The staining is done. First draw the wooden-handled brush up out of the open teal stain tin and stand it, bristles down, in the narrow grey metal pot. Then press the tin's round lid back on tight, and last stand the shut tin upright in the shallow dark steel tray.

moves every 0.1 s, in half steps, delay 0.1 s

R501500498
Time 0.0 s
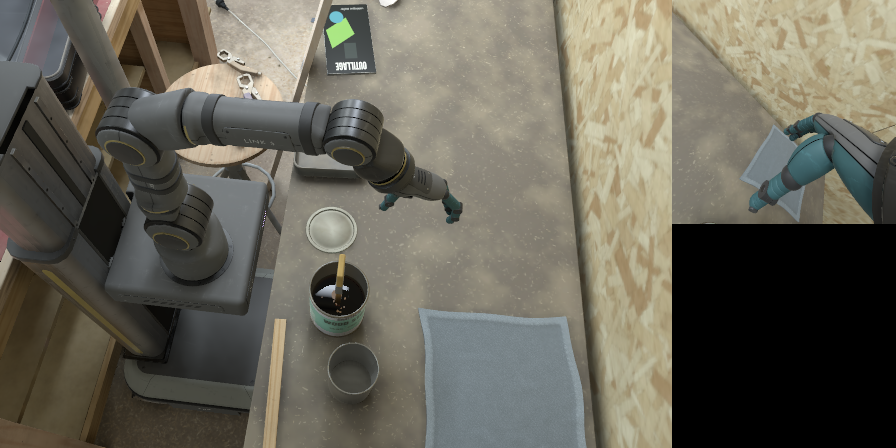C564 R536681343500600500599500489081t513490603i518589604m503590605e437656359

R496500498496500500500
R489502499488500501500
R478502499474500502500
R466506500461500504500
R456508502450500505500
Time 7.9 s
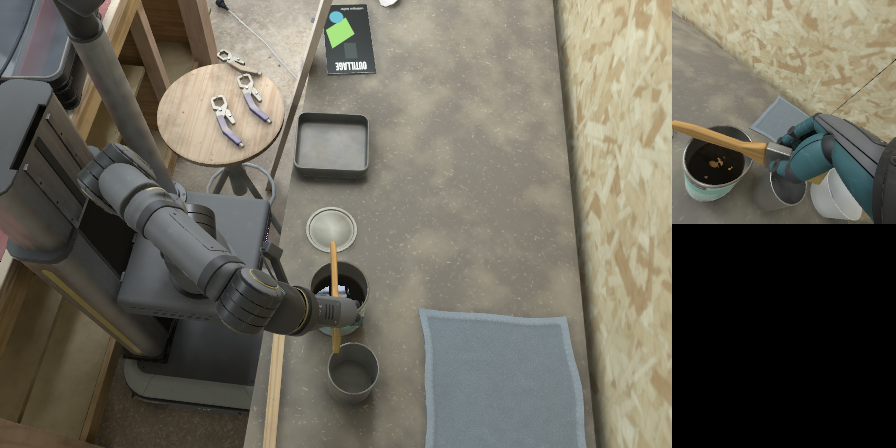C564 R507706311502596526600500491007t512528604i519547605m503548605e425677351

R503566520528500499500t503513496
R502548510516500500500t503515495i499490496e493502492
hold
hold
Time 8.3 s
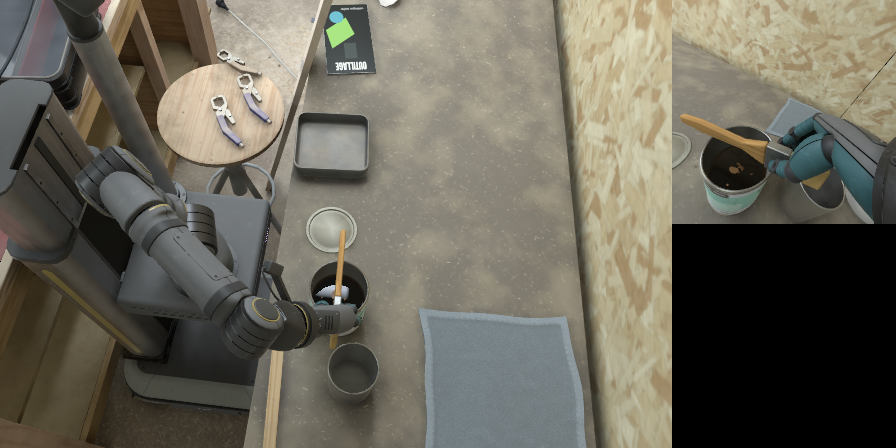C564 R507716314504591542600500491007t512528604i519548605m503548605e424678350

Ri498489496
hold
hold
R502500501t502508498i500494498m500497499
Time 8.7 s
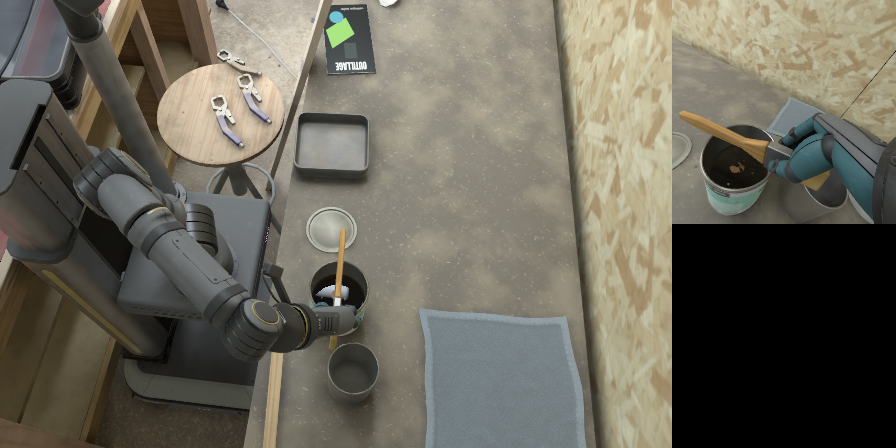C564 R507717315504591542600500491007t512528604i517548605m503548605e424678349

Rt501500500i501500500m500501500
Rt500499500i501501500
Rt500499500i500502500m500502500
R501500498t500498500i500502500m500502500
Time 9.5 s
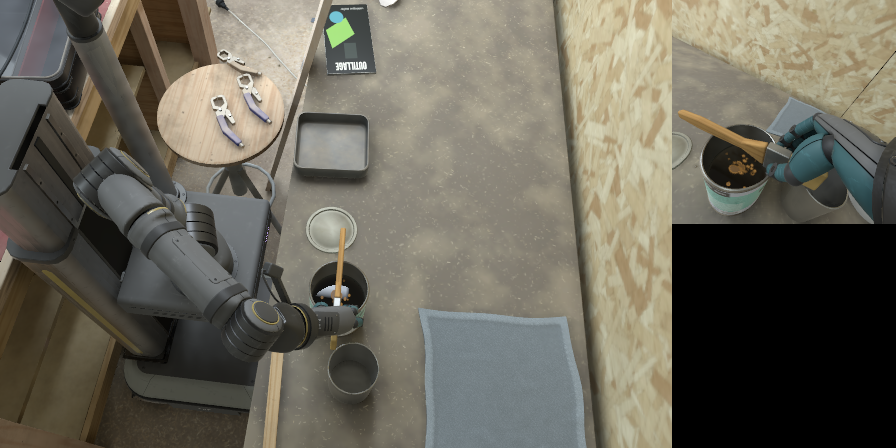C564 R507717315504591542600500491017t512523605i518553606m503553605e424678349

Rt500482500i500518500m501518500
Rt500482500i500518500m501518500
Rt500485500i499515500m501515500
hold
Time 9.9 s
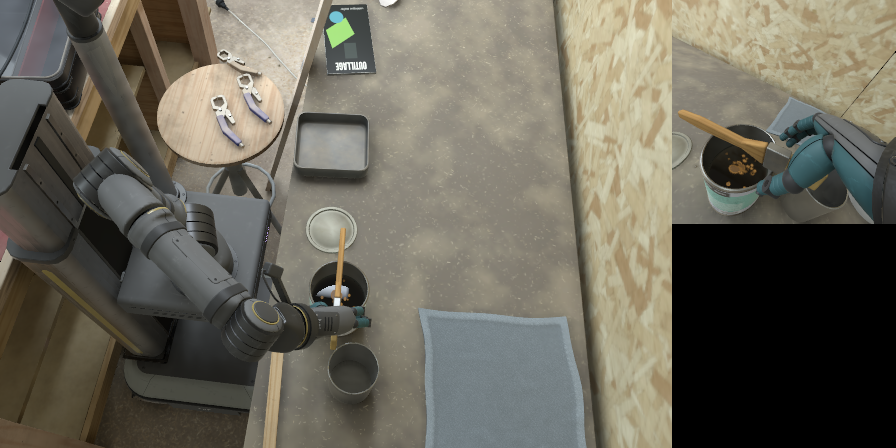C564 R507717315504591542600500491060t512503605i518575606m503575606e424678349

hold
R502492501
R501476503
R502458513496500500500
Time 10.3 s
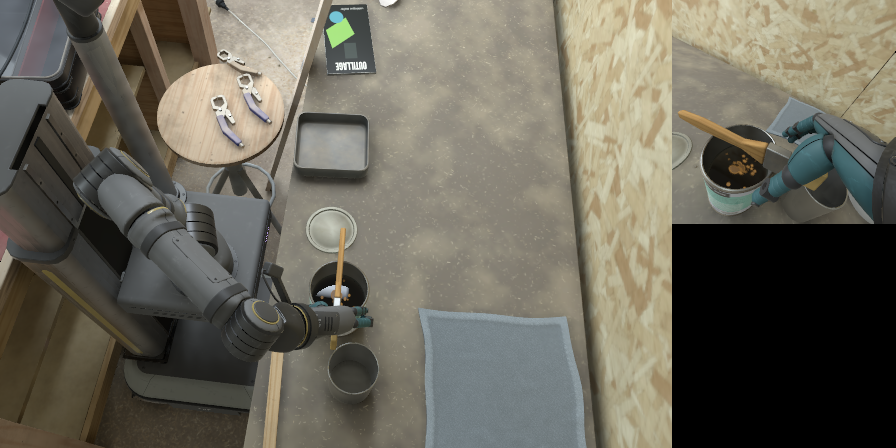C564 R507716315504591542600500491078t512494605i517584606m504584606e424678349

R503444524488500501500
R505450546474500502500
R505470571457500504500
R507492590443500506500
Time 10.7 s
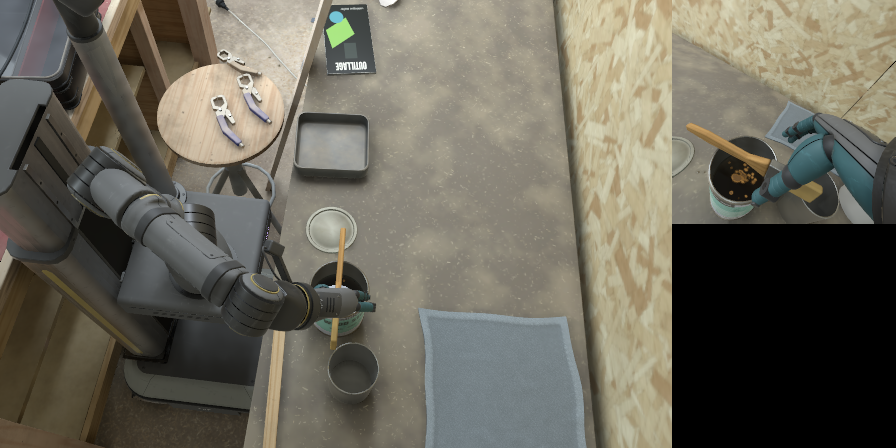C564 R508709318503593537600500491078t512494605i517584606m504584606e421678350

R506504599435498504500
R506510603430498504500
R508512604430498504500
R507512601432498504500
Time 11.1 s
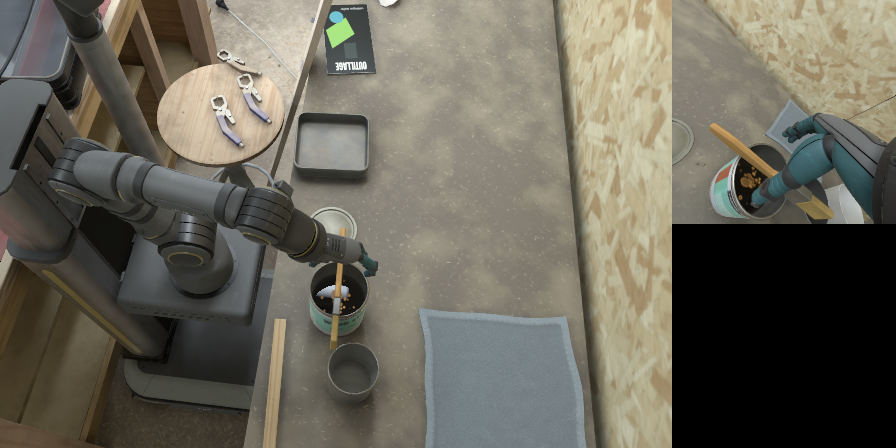C564 R509709332500600504600500491078t512494605i517584606m504584606e411681356

R506512594436498505500
R505510580448498504500
R506510562461498502500
R503508540474498502500
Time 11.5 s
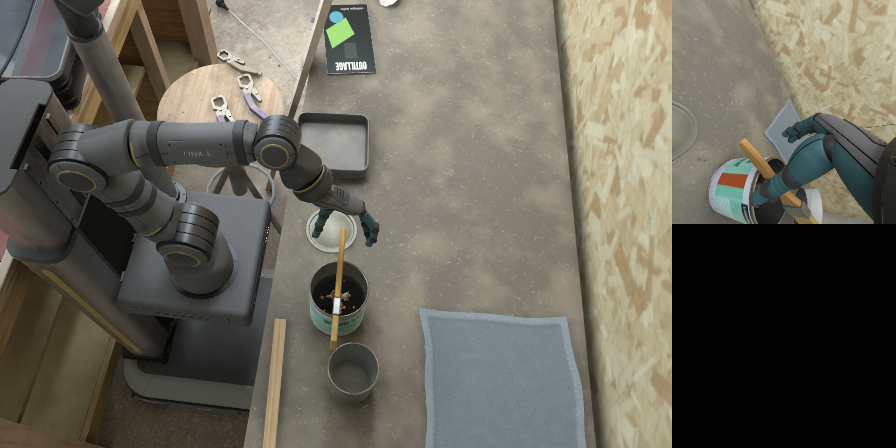C564 R510711348497593464600500492078t512494605i517584606m504584606e408682363

hold
hold
hold
hold
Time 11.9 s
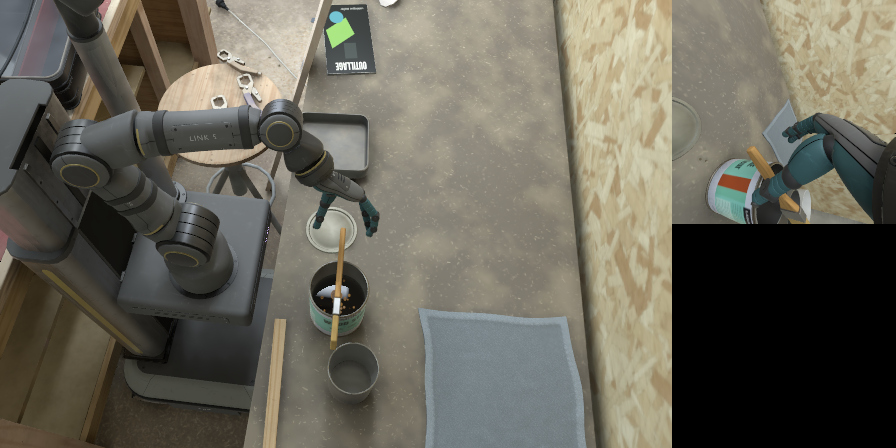C564 R510712351497590457600500493078t512494605i517584606m504584606e408682365

R504514493t501505500i500498500m500495500
R502528488500502500500t501511500i500492500m500490500
R502542483t500511500i500491500m500489500
R501544480t500510499i500492499m500489499
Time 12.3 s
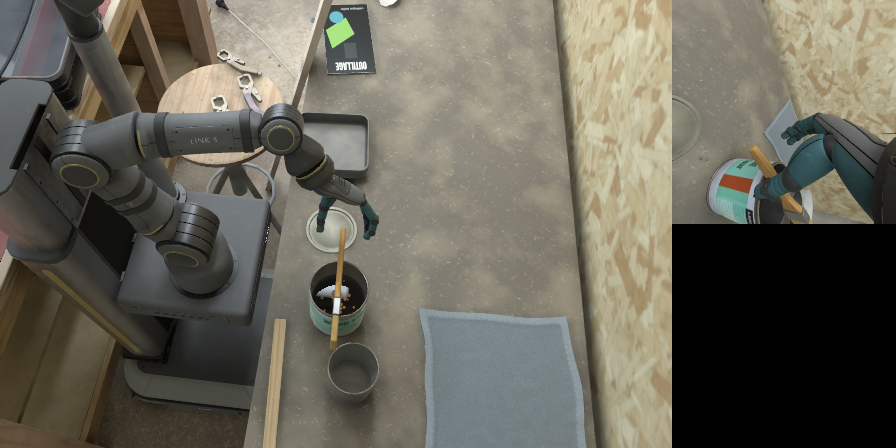C564 R510714350497590457600500492064t513501605i517578606m504577606e408682365

R502538483t500510499i500492499m500488499
R502528488t500511500i500491500m500488500
R501518494t500512500i500489500m500488500
R502508496t500510500i500488500m500488500
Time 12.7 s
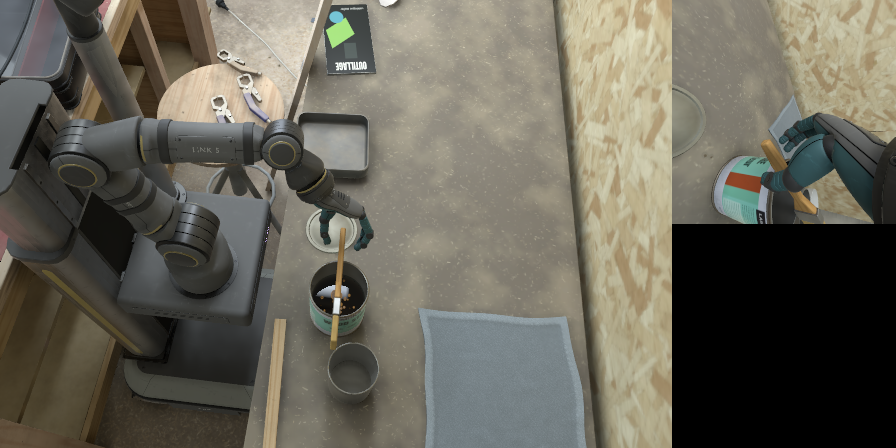C564 R510720348496590457600500492039t513514604i517568606m504563605e407683366

Rt500510500i500487500m500488500
Rt500509500i500487500m500495500
Rt500509500i500494500m500495500
Rt500503500i500494500
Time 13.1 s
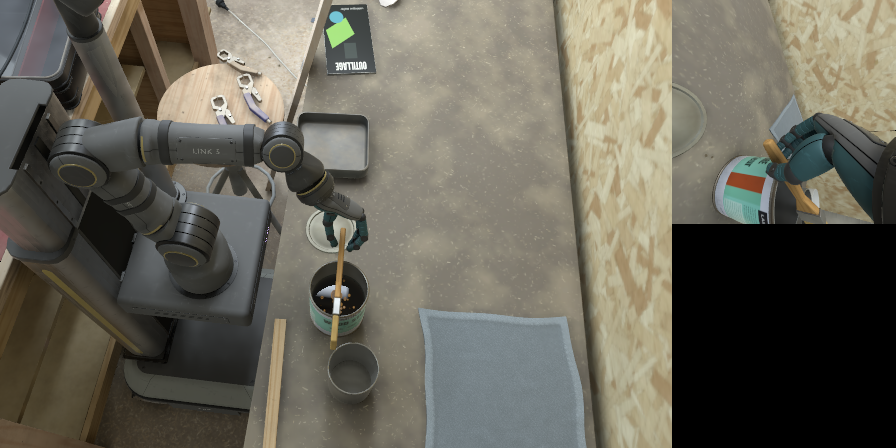C564 R510721348496590457600500492014t513526605i517552606m504552605e407683366

Rt500504500
Rt501510496i500490497m500496498
Rt503524490i499483492m500492496
Rt503527486i499481490m500490495
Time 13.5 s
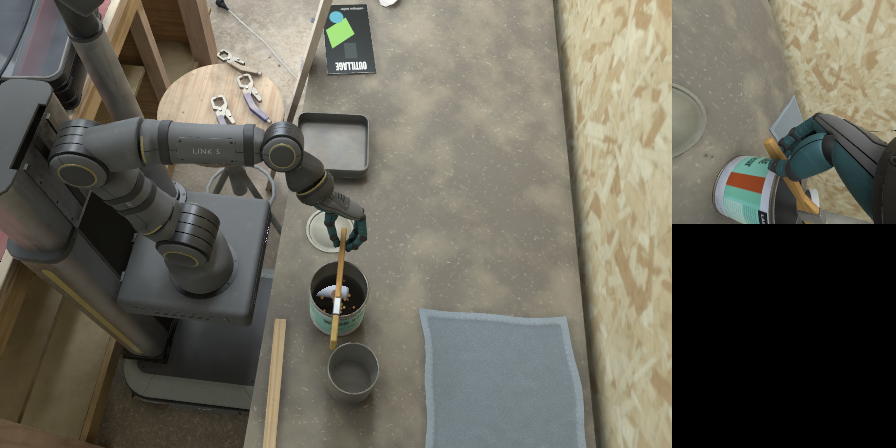C564 R510721348496590457600500492007t513529604i517548606m504549605e407683366

Rt503523489i500483492m500492496
Rt503522490i501484493m500493497
R501490498t503527487i499480491m500491496
R503474499t503528485i498480489
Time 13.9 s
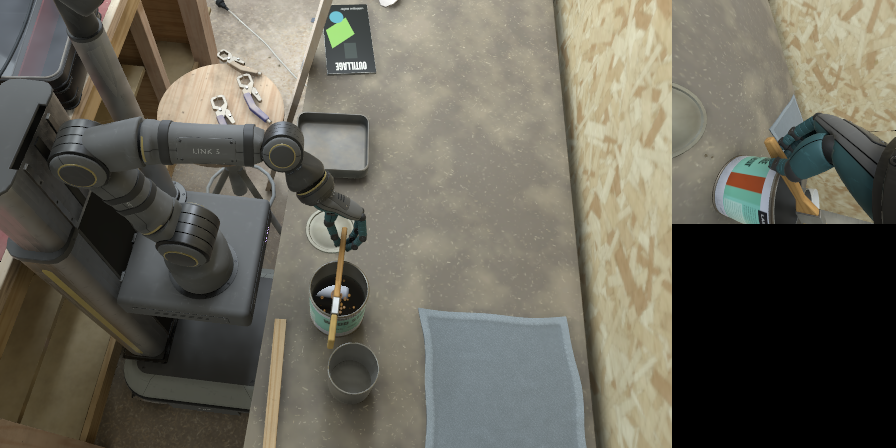C564 R510721348496590457600500492004t513531604i518547605m503548605e407683366

R510448494507504499500t503529485i498479489m501490495
R521422486518512496500
R535404478532520495500
R548396469543526491500
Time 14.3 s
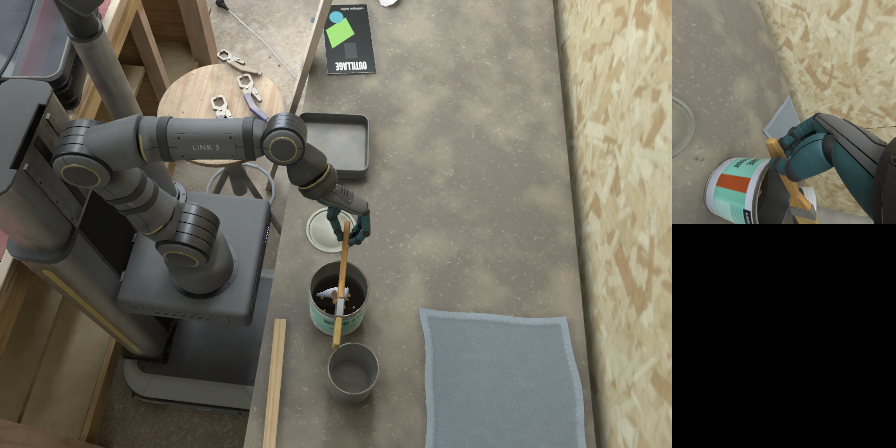C564 R512712347496592462599499488004t513531604i518547605m504548605e409682365

R555396461553530490500
R557400453557534487500
R552408444557534483500
R547416432554536479500
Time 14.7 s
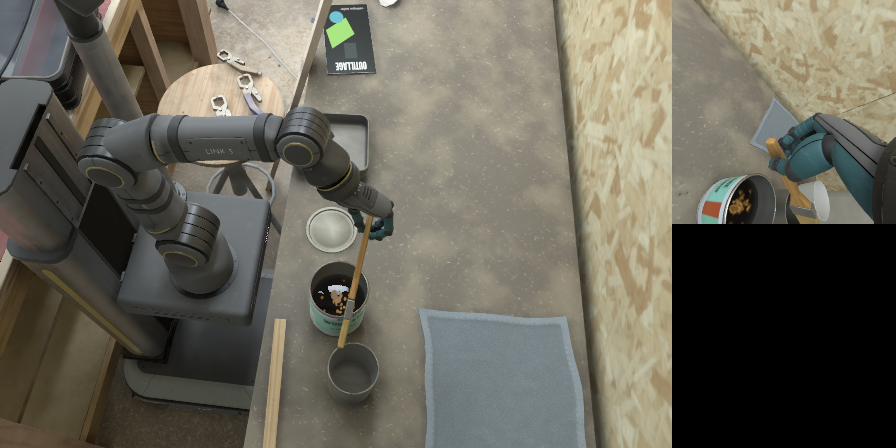C564 R520696342498600491596499471004t513531604i519547605m504548605e421678362

R540424424553536476500
R535432417553536474500
R526440412554536472500
R517448409551534468500
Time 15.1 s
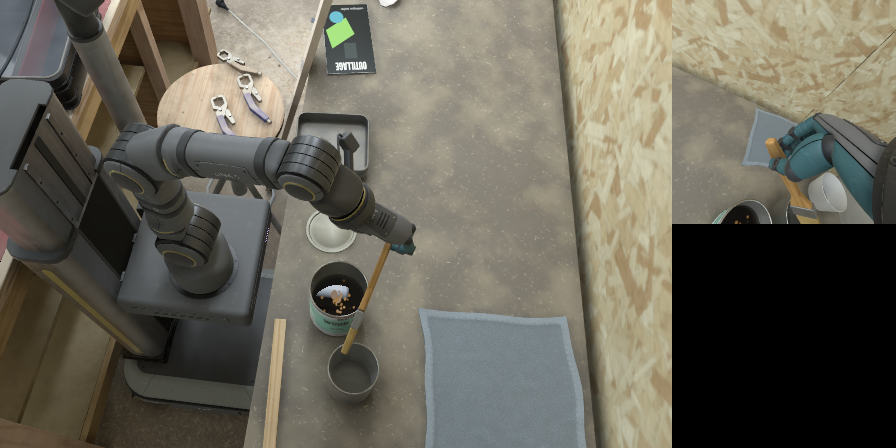C564 R526685332510598517589499454004t513531604i519547605m504548605e433676359

R505458405549534467500
R493470403547534464500
R485480406545534463500
R482486411540532463500
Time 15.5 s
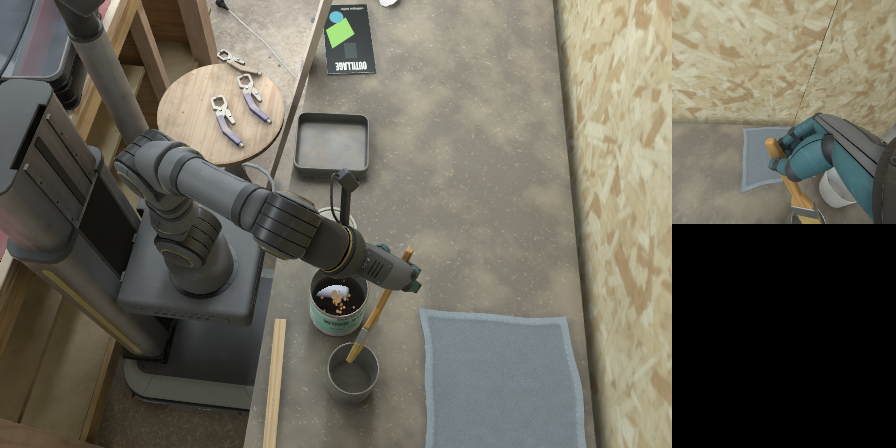C564 R528676316536583542576499436004t513531604i519547605m504548605e437676356

R483488425535528469500
R488492442526520477500
R491494461516514486500
hold
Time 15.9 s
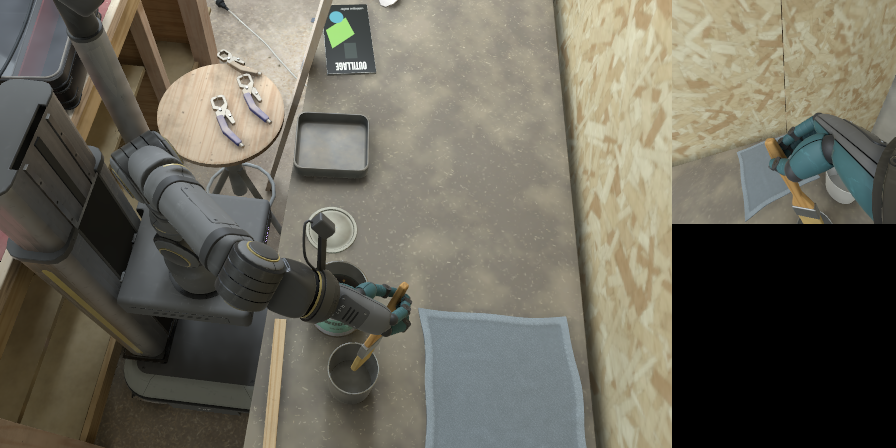C564 R526674304556567549566500425004t513531604i519547605m504548605e436676356

hold
hold
Rt505529485i498480490
hold
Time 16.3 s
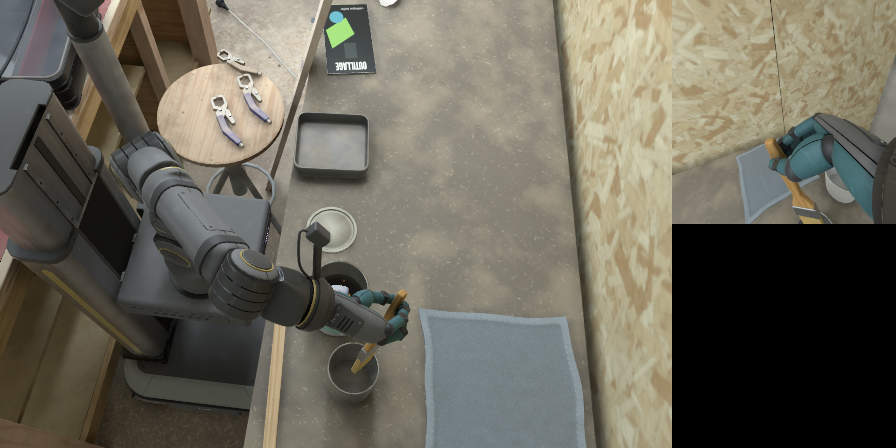C564 R525673303559564549564500423004t513531604i519547605m504548605e436676356

hold
hold
R502500501
hold
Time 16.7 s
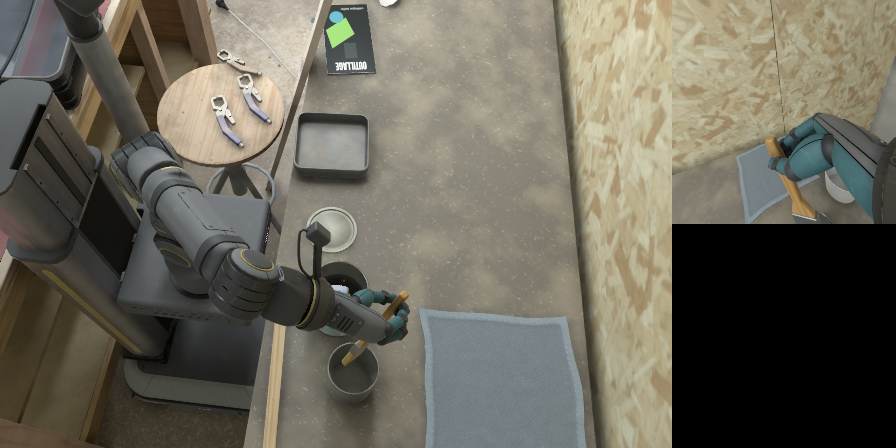C564 R526674303558565549564500423004t514531604i517547605m504547605e436676356

hold
R495512497497498494500
R489528492492496489500
R487558491492496489500
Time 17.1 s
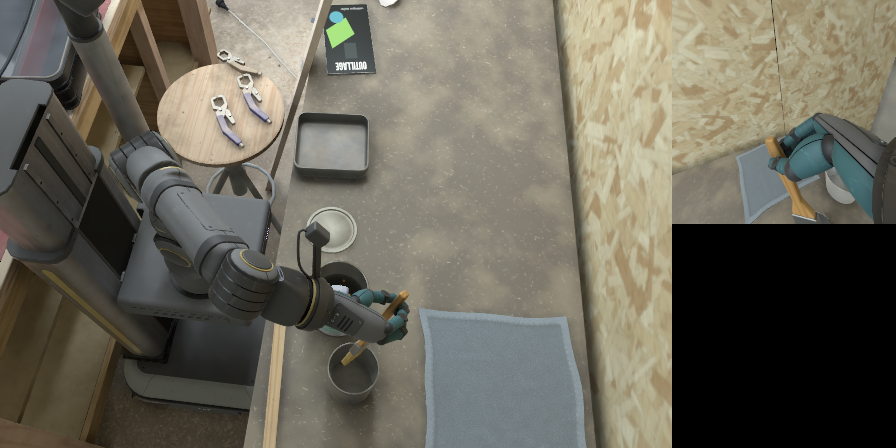C564 R525674303559564549565499424004t514531604i517547605m504547605e435676356

R490586490
R495608493
R496616495
R496608495t502529485
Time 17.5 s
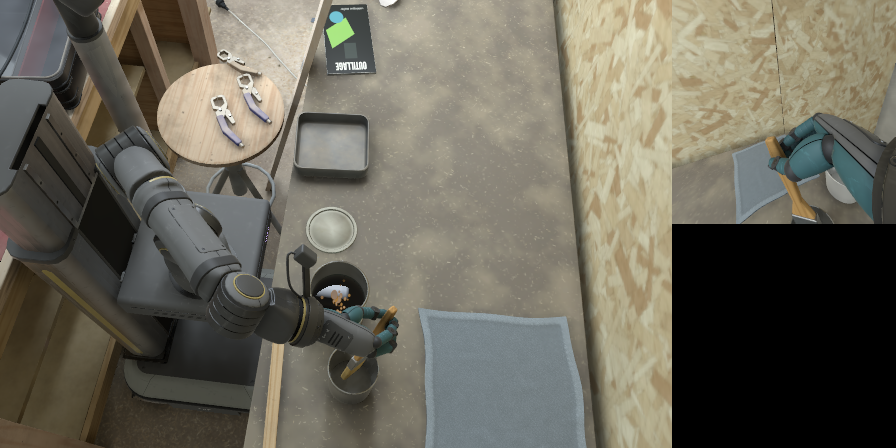C564 R523688301561563548566494425004t514531604i517547605m504547605e430676358

R497594496
R497570496
R500550500
R500528500
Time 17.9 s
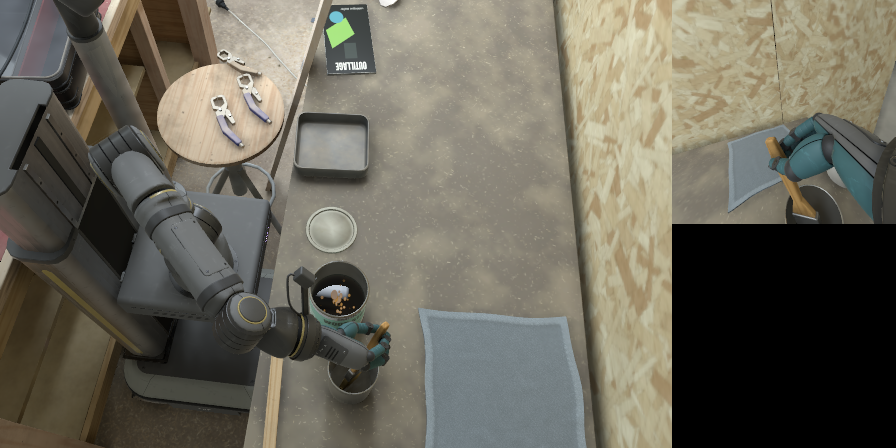C564 R523703301561563548566494425004t513531604i517547605m504547605e427676358

hold
hold
hold
hold
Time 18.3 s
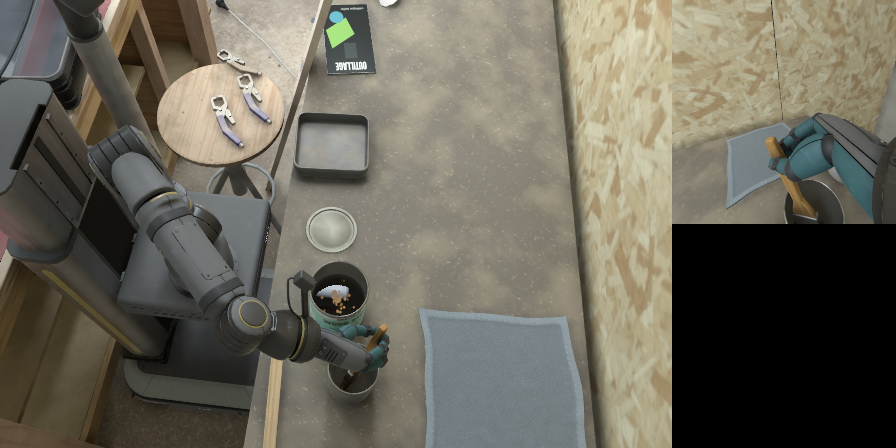C564 R523705301561563548566494425004t513531604i517547605m504547605e427676358

hold
Rt502522490i500484493m500492496
Rt500508497i500494498m500497499
Rt500499500i499500500m500501500
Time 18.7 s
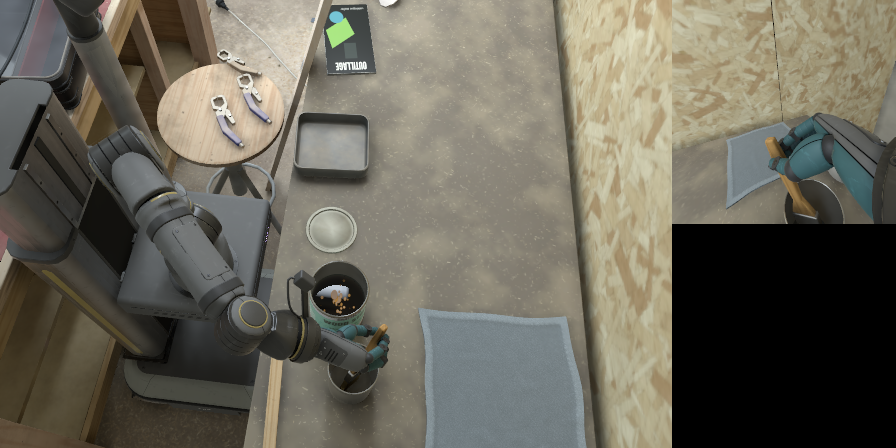C564 R523705301561563548566494425004t514531604i518547605m504548605e427676358

Rt500499500i499501500m500501500
Rt500499500i499502500m500502500
Rt500499500i500502500m500502500
Rt500495500i500506500m500505500
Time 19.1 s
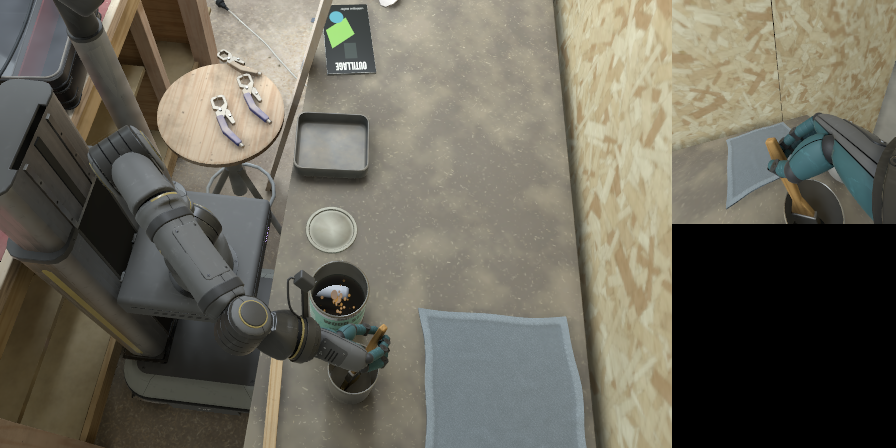C564 R523705301561563548566494425009t513528604i517550606m504550605e427676358

Rt500490500i500511500m500510500
Ri501509500m499509500
hold
hold
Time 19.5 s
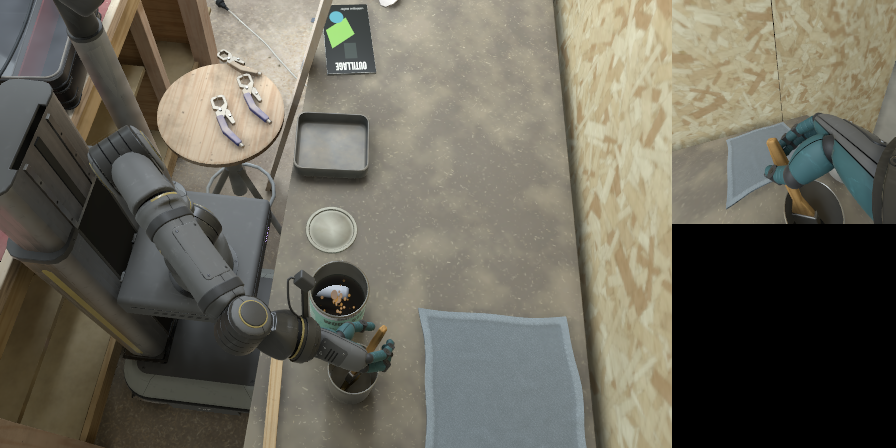C564 R523705301561563548566494425027t513519604i517559606m504559605e427676358

Rm500501500
R501498498
R497484494
R490466490
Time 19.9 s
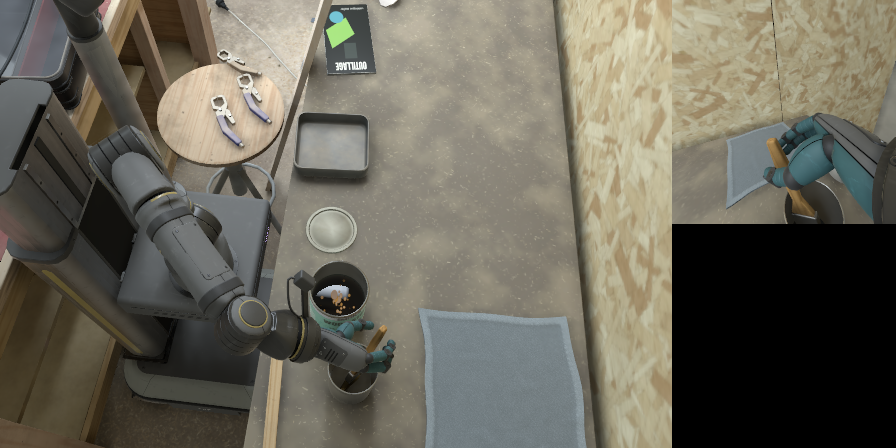C564 R523705301561563548566494425030t513518604i518560606m504560605e427676358

R482446483498498499500
R479436484496494500500
R483440498488478501500
R492450516479462500500
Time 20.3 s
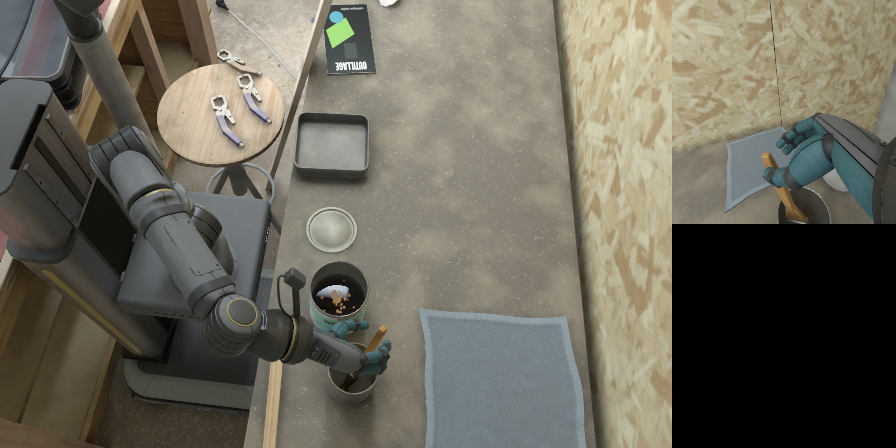C564 R520697299560564548567493426030t513518604i518560606m504560605e428676358

R500464534470448500500
R506474544466442500500
R508482549463438501500
R508484552463436501500
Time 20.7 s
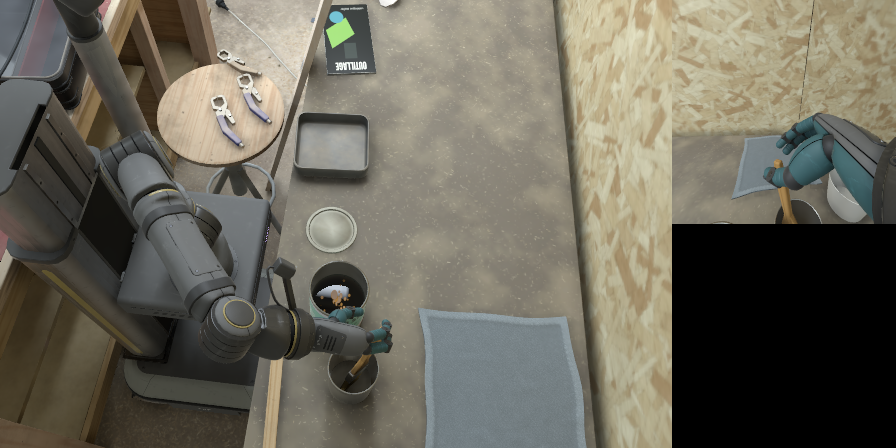C564 R519691304546572552584483449030t513518604i518560606m504560605e432676356

R508484552463436501500
R508486552463436501500
R510492553463436501500
R509498555463436501500
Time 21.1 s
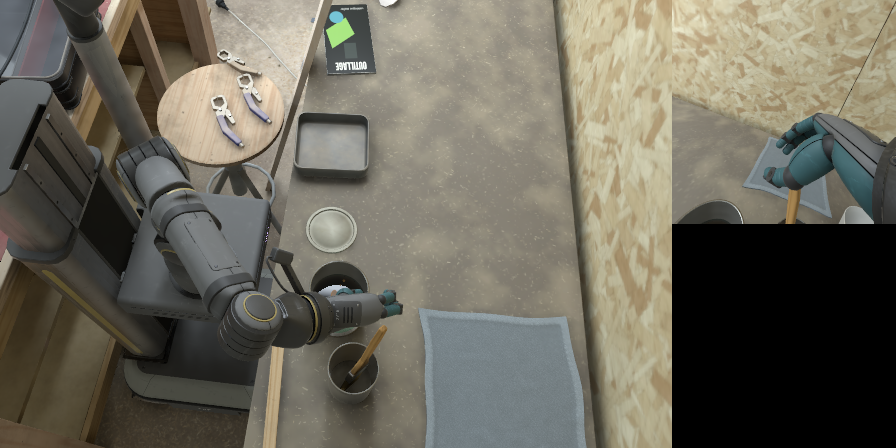C564 R519689312527584548596477487030t513518604i518560606m504560605e438676354

R508506557463436501500
R508514557463436501500
R509520559463436501500
R509524559463436501500
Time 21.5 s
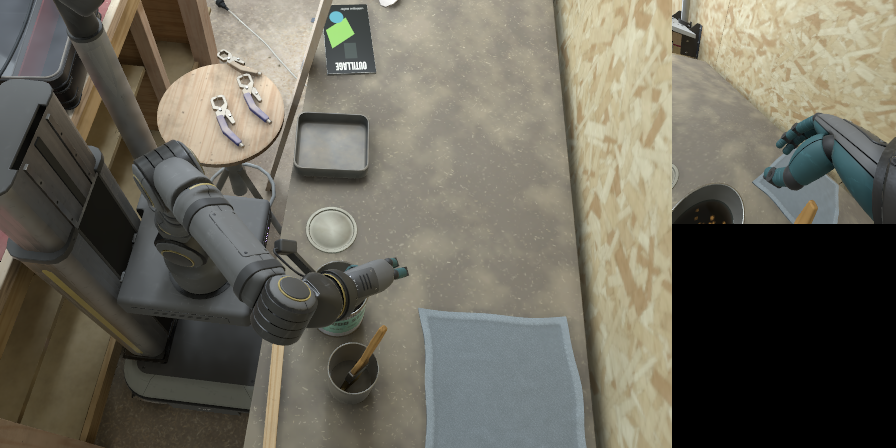C564 R520690320512592537595479522030t513518604i518560606m504560605e444677352

R507526558463436501500
R506526560463436501500
R506526560463436501500
R506526560463438501500
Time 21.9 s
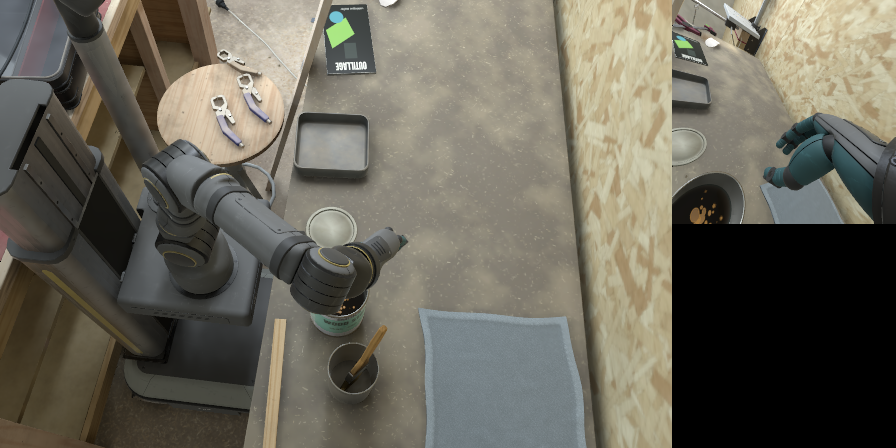C564 R521694329501598519580488558030t513518604i518560606m504560605e447677353

R505526559463438501500
R504526561463438501500
R504526561463436501500
R504528561463436501500
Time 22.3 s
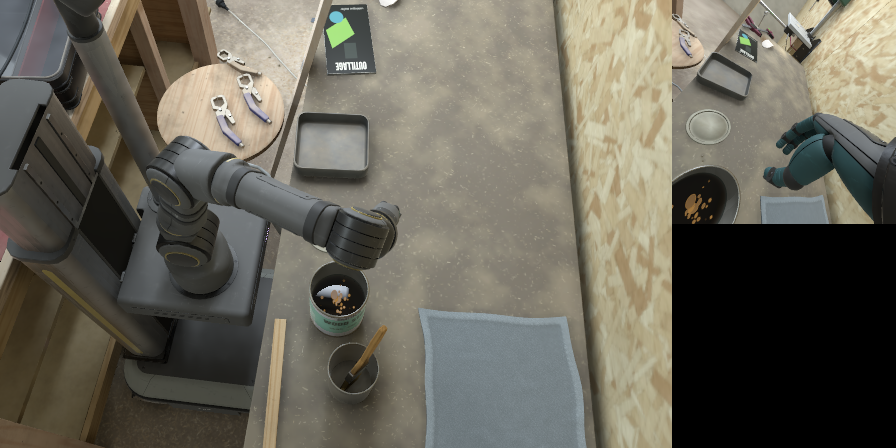C564 R522699340497600495551506586030t513518604i518560606m504560605e449677355

R505532559463436501500
R503540558463436501500
R502554556463436501500
R501572553463436501500
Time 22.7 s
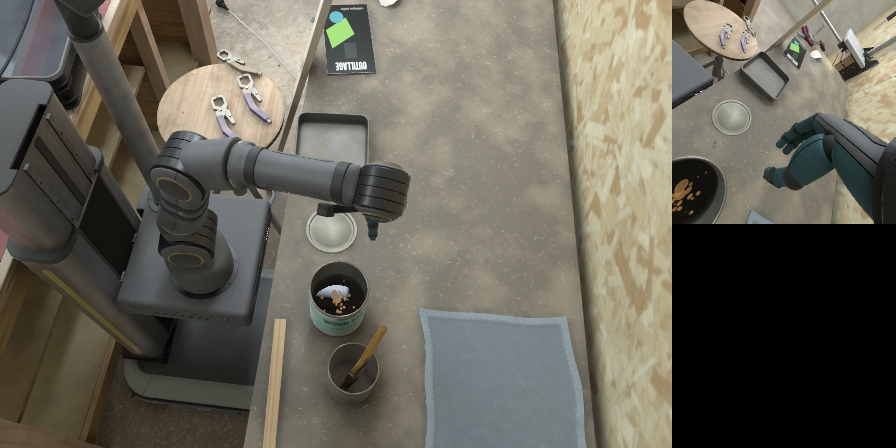C564 R523705349502596474517526595030t513518604i518560606m504560605e450677357

R500594550463438501500
R501614546463438501500
R499626540466442500500
R498626533469446499500
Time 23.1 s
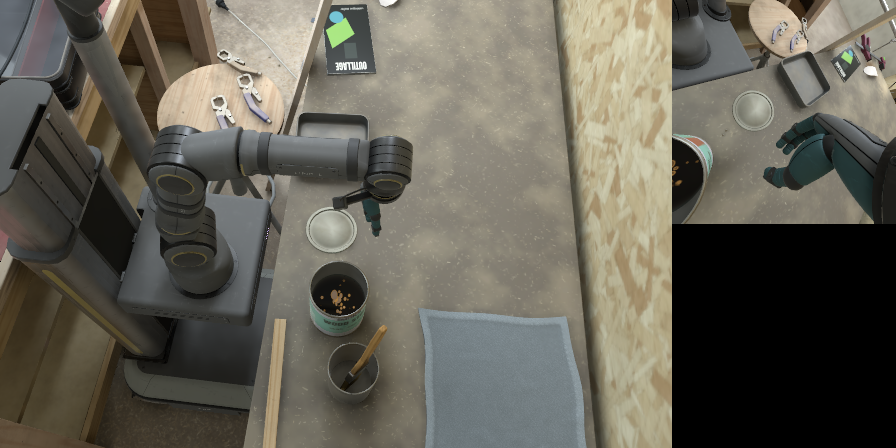C564 R524718356512590458488543589030t513518604i518560606m504560605e448677359

R498606524476458498500
R499580515482470500500
R500548509491482500500
hold
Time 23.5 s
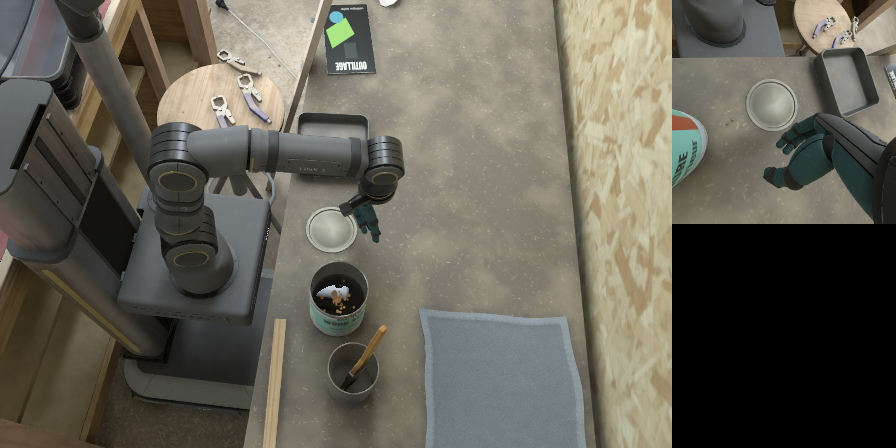C564 R524737360525582449464557574030t513518604i518560606m504560605e447676361

hold
R500500500500500500500
hold
hold
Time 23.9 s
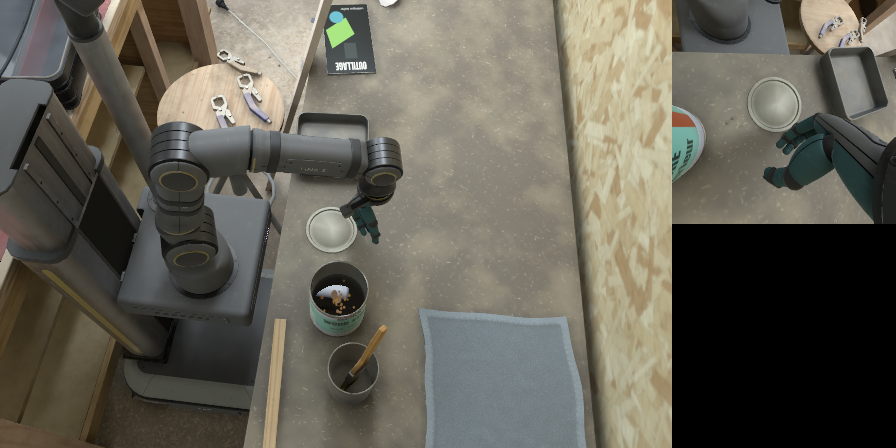C564 R524739361526582449463557573030t513518604i518560606m504560605e447677361

R501518498
R498536499
R498550499
R495552502
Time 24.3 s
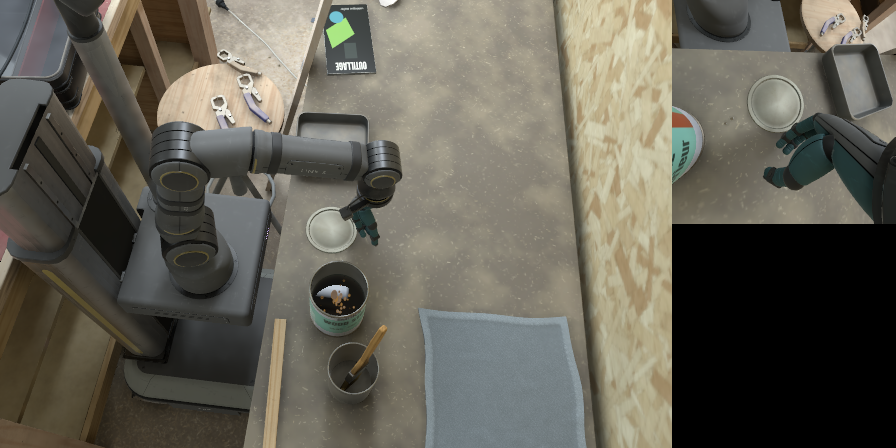C564 R524742361526582449463557573030t513518604i518560606m504560605e447677361

R477538508
R456522519
R436508527
R427502531
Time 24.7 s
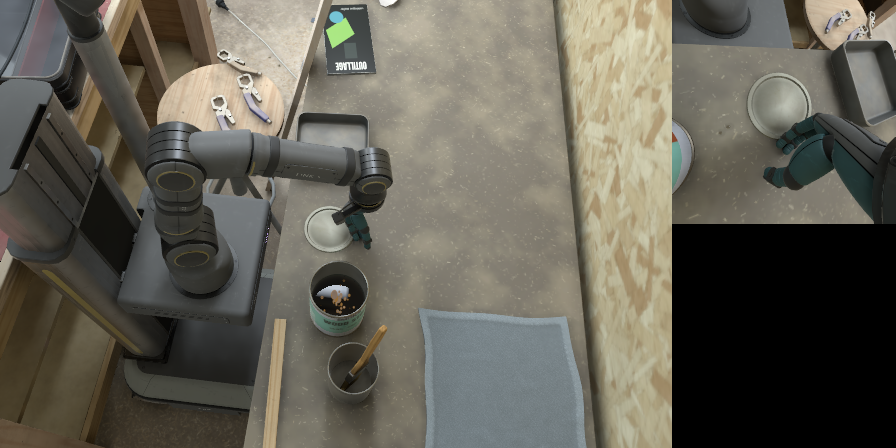C564 R521748362526582449463557573030t513518604i518560606m504560605e445676361

R424500532i500501500
R426500533i500502500
R435500529
R447498524i500502500
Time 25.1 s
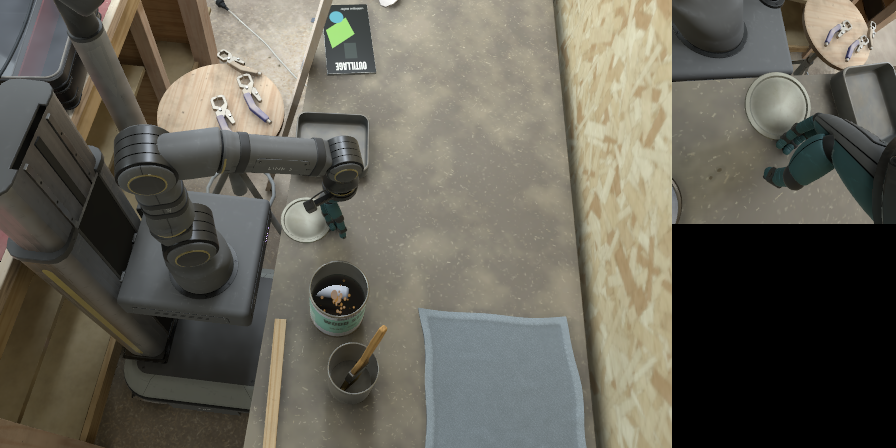C564 R509748368527582449463558573029t513518604i518559605m504560605e435676359

R466480513i500503500
R482462508497500501500
R477450513489500494500i500501500
R457450525477500488500i500499500
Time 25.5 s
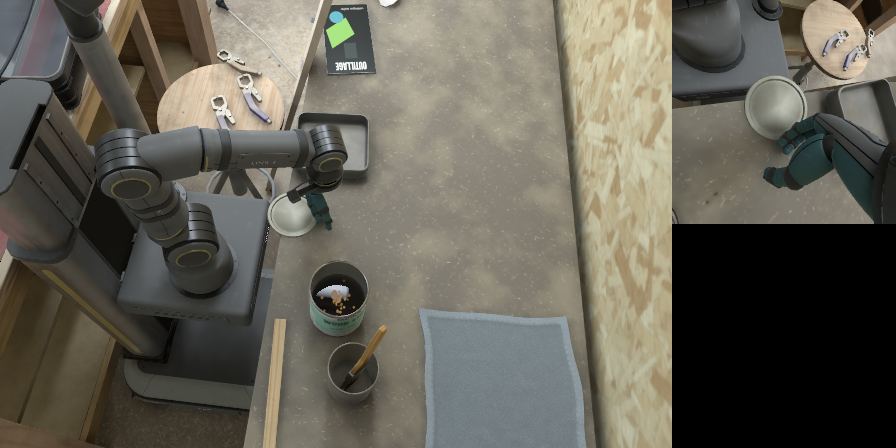C564 R501745371527581448463558572031t513518604i518562605m504560605e428676357

R420468544459500478500e442514478
R391488560446500474500
R372504570438500467500
R369512571435502465500
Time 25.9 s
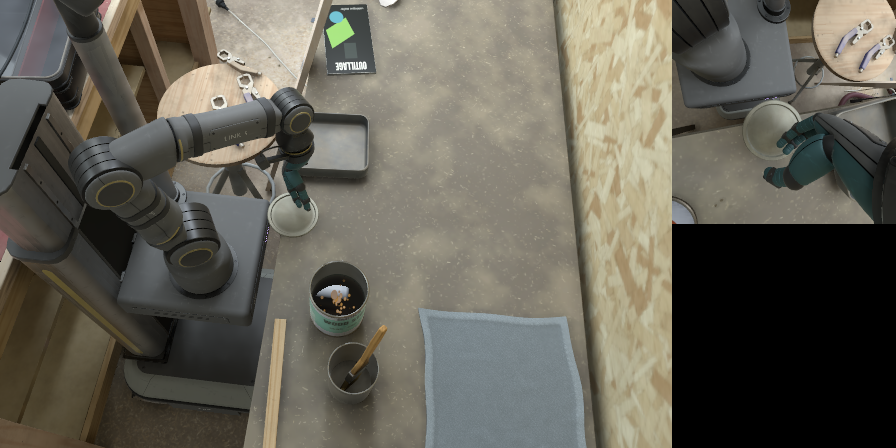C564 R489739379535564432470577557030t513518604i518561605m504560605e420678354

R380524563435502465500
R400536551436502466500
R437556532444500470500
R470570514452500475500
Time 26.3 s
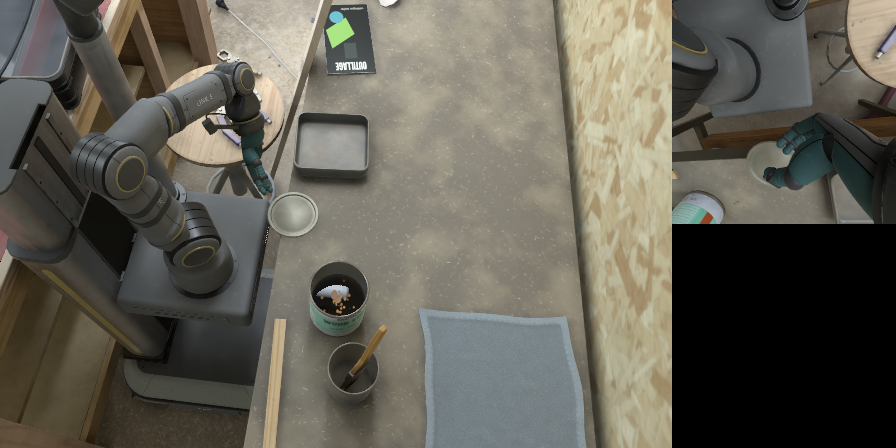C564 R470742388544526414488596524030t513518604i518561605m504560605e421678357

R495572502465500481500
R502562496474500486500
R504542497484500492500
hold
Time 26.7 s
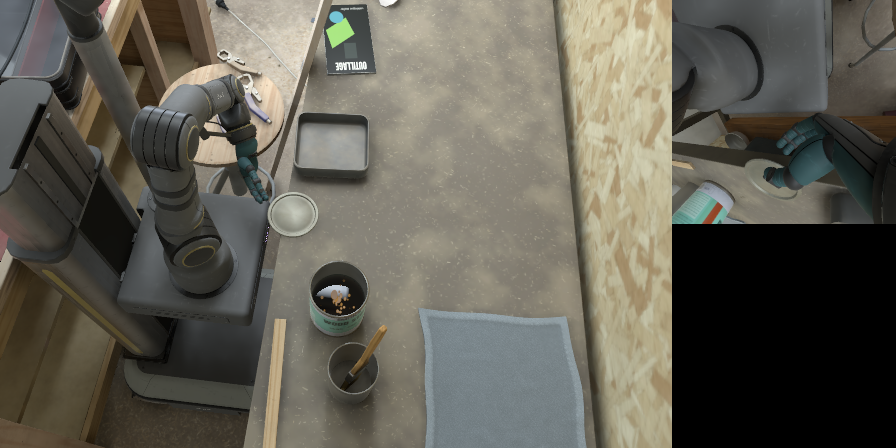C564 R468752389546502411499600502030t513518604i518561605m504560605e440676369

hold
hold
hold
hold
